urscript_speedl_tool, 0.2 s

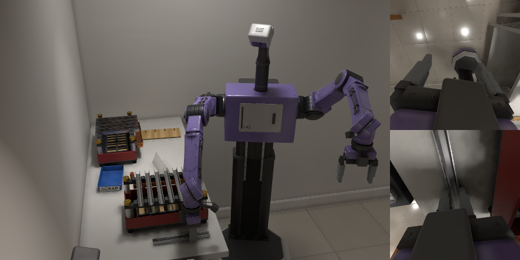R -21 1079 1189, 0 100 0, -19 0 98, 19. L 561 814 1180, 0 100 0, -100 0 8, 94. Base. Camera 1975, 0 46 89, 100 1 0

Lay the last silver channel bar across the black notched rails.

speedl(in_tool([0.000, -0.001, -0.177, 0.00, 0.00, 0.00]), a=5) # right
rq_move(255) # right
speedl(in_tool([0.000, 0.000, 0.000, 0.00, 0.00, 0.00]), a=5) # left
rq_move(0) # left
set_base([0.000, 0.000, 0.00])
